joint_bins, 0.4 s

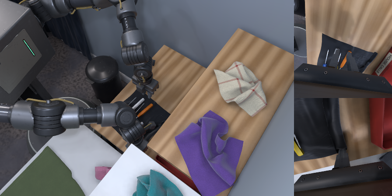R joints 97 -15 -136 39 -59 37 -104, 667 -32 815, 5 0 -100, 97 -23 5, 0. L joints 109 20 -123 88 -63 16 58, 595 202 865, 5 -1 -100, 99 -16 6, 24. Torso joints 644. Base. Camera 858 -269 1842, -23 41 -88, 90 44 -3

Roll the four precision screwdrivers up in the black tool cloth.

128 131 129 128 135 113 129 10 130 141 132 159 125 119 137 56 128 128 128 128
